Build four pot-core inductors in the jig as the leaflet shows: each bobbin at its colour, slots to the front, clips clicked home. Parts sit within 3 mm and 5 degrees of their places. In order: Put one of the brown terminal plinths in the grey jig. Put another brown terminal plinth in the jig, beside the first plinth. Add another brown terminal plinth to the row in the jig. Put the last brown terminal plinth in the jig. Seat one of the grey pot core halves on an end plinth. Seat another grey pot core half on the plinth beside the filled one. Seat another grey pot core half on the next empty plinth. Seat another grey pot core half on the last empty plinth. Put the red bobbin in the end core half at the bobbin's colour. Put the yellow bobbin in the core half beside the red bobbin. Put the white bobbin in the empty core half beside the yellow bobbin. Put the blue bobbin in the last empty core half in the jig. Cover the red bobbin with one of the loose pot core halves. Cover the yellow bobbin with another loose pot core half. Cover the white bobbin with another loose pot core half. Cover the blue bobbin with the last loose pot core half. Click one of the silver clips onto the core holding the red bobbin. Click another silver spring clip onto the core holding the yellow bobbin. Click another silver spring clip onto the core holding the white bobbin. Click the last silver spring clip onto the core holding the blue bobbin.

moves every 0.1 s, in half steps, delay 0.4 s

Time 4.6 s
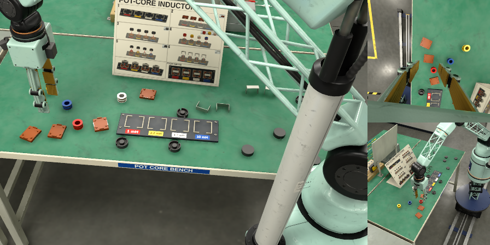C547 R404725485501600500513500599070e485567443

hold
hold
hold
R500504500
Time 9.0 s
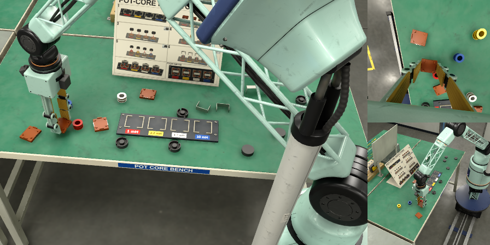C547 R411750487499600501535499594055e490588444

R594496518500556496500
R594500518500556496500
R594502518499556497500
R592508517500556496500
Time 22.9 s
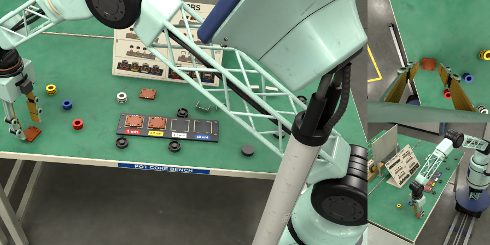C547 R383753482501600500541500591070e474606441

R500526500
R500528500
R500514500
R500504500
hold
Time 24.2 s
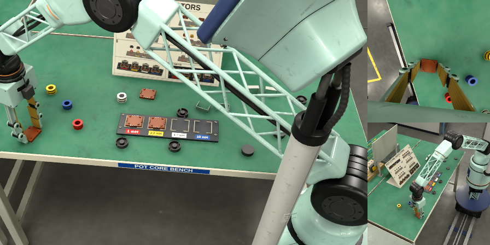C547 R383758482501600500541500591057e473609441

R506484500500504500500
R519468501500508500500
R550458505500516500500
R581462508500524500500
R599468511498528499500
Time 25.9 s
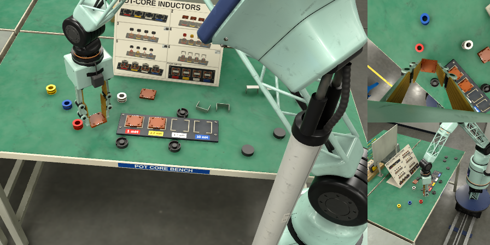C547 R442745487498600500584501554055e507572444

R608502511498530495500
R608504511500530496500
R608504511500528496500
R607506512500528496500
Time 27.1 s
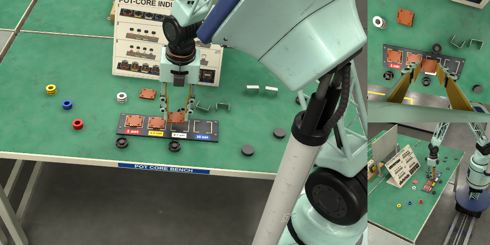C547 R507747494498600499600502495055e541557454

R500502500
hold
hold
hold
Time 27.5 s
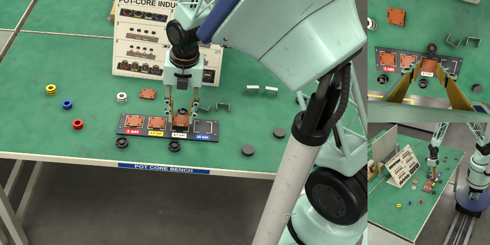C547 R509751494500600499600500492055e541559458

R498512499
R498522499
R500524500
R500516500
R500512500
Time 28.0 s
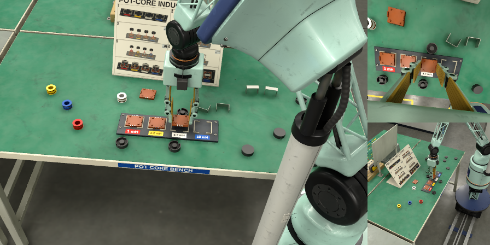C547 R510751494500600499600500492055e540559458

R500508500
R500504500
hold
hold
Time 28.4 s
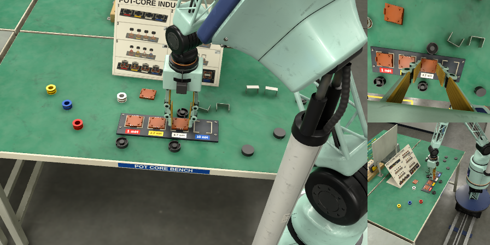C547 R509755494500600499600500492055e538562460

R500502500500500500515
hold
hold
hold
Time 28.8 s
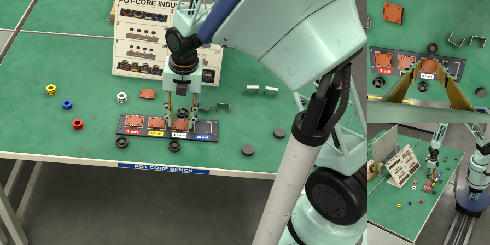C547 R509756494500600499600500492055e537562461

hold
hold
hold
hold
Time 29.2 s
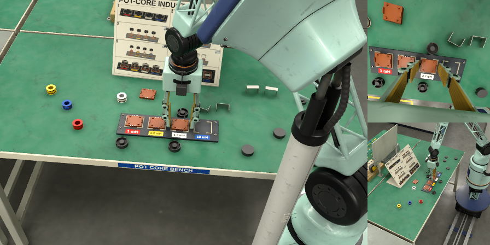C547 R509757494500600500600500492068e537562461

R500486500
R497472503
R482462523500502500500
R466464547500504500500
R451470569500504500500
R440480580500506500500
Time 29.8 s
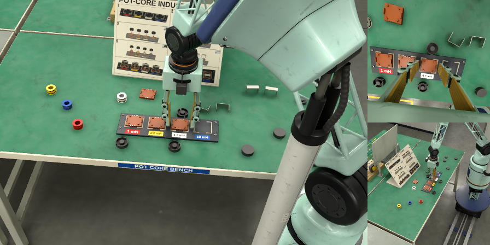C547 R509755494500600500600500492070e538562460

R436492584500506500500
R436498584502504501500
R438504585502504501500
R440510581504506501500
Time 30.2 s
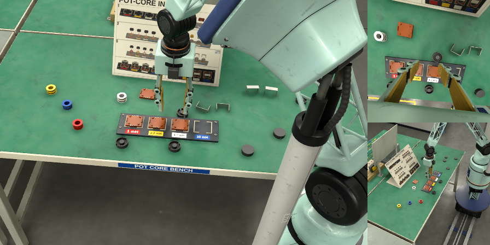C547 R501747505500600500599500490070e539560459

R446516571
R456518556505504504500
R472526538
R486528520
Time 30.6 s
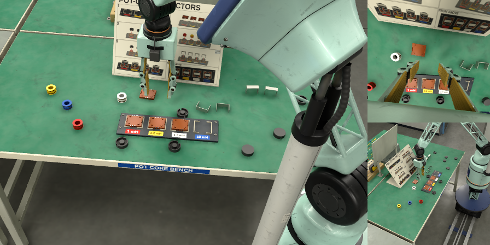C547 R489746521501600498599499486070e534568467

R493520508
R497512501
hold
hold
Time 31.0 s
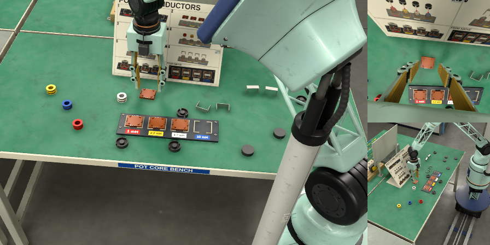C547 R480751534501600499599499483070e528577474

R500502500
R500502500
hold
hold
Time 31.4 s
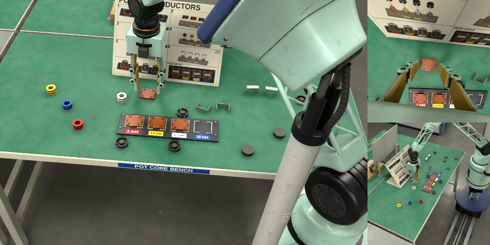C547 R479753535500600500599500483070e527578476

R500512500
R500524500
R498526499
R498514499
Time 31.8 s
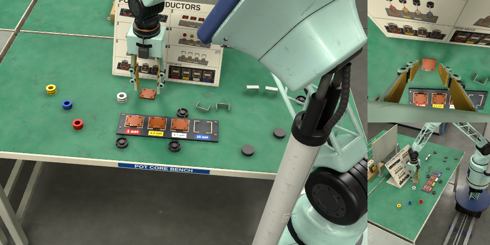C547 R479754535500600500599500483070e527578476

R500506500
hold
hold
R500500500500500500471
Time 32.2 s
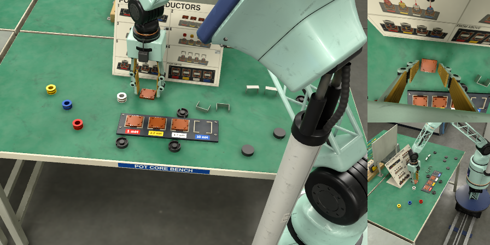C547 R479758535500600500599500483070e526581477

hold
hold
hold
hold
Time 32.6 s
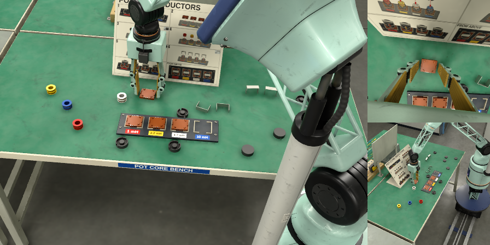C547 R479758535500600500599500483070e526581478

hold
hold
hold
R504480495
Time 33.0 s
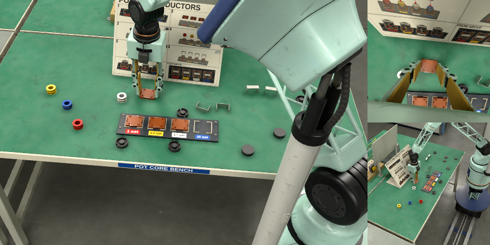C547 R479758535500600500599500483055e526581478

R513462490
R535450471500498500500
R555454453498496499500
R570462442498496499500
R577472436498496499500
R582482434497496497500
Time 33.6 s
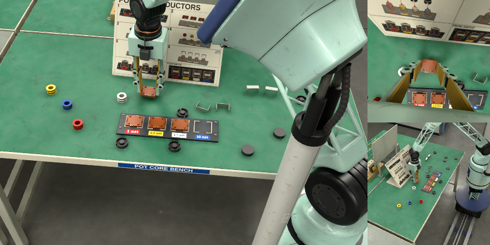C547 R481753533499600501599501484055e527578475

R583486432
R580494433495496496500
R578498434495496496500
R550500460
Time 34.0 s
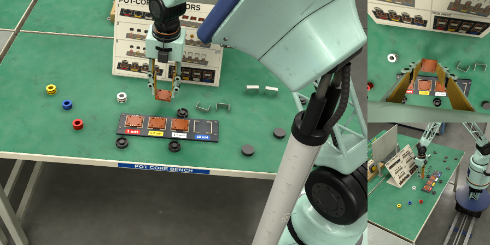C547 R497746520498600502599502487056e538565466

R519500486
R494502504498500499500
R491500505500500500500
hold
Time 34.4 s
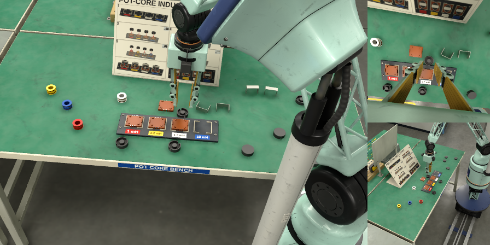C547 R514744506498600502599502489041e547557459

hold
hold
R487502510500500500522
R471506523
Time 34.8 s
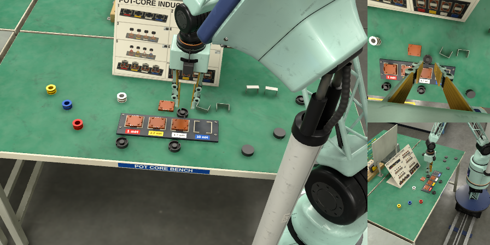C547 R513744506498600502599502489041e548556459

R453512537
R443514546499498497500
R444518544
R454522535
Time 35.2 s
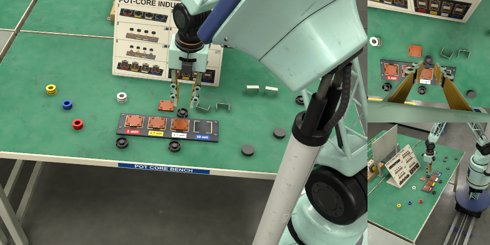C547 R511744508498600501599502489042e547557459

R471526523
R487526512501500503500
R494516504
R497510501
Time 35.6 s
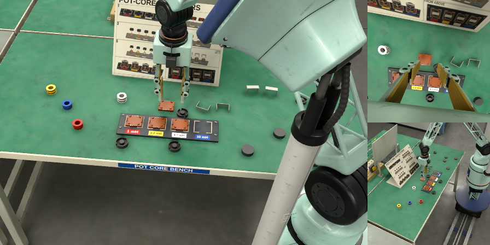C547 R500748517500600500600500490063e540563465

R500504500502500501500
R503502499500500500500
hold
R500500500
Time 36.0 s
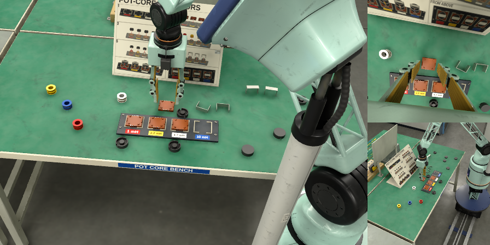C547 R497752519500600500600500490063e536568469

hold
hold
R500516500
R499528502
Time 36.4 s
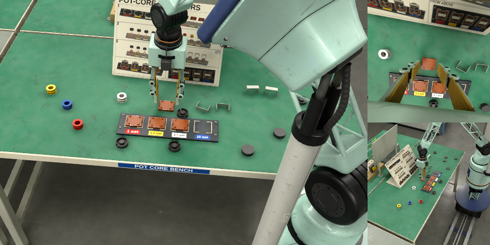C547 R497753519500600500600500490063e536568469

R499528502
R500516500
R500508500
R500504500
hold
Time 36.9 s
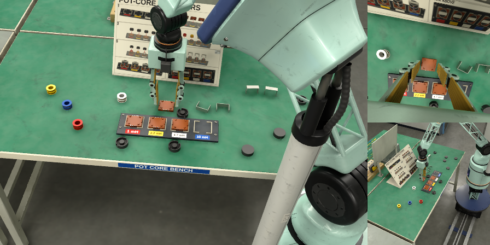C547 R497756519500600500600500490063e534570471

R500500500500500500478
hold
hold
hold
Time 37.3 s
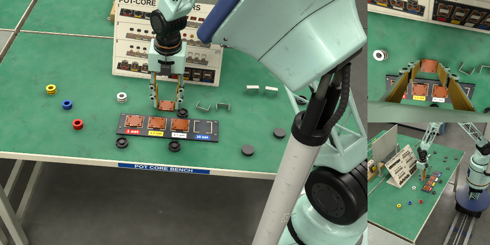C547 R497758519500600500600500490063e533572472

hold
hold
hold
hold
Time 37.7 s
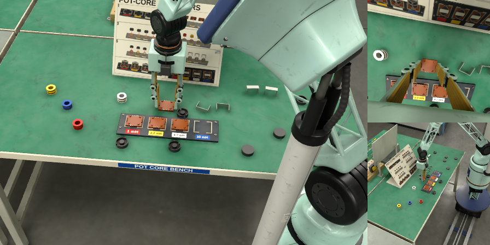C547 R497758519500600500600500490055e534572472

R500488500
R501472498
R513454490
R525448480
R548454461500498500500
R564468446
R574482439
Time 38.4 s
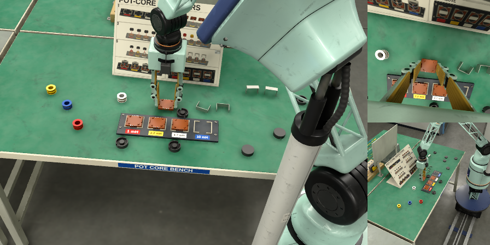C547 R497755519500600500600500490055e535570470

R575490437497498497500
R573498441
R570504444
R560510453
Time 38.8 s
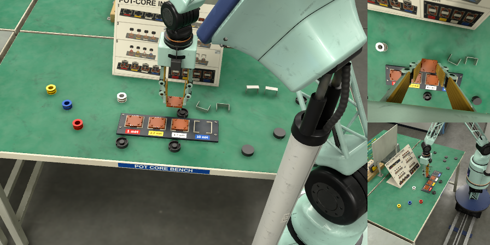C547 R504747513499600501600501491055e543560462

R548516461497498497500
R529520475
R513524488
R504518495
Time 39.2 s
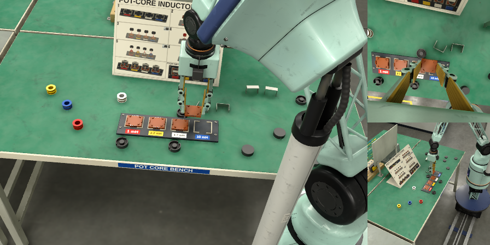C547 R522745499499600501600501492055e551554456

R500510500
hold
R500502500
hold
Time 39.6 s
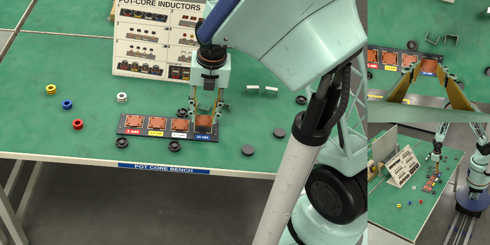C547 R529749493500600500600500493055e552554458

hold
hold
R500512500
R499524502
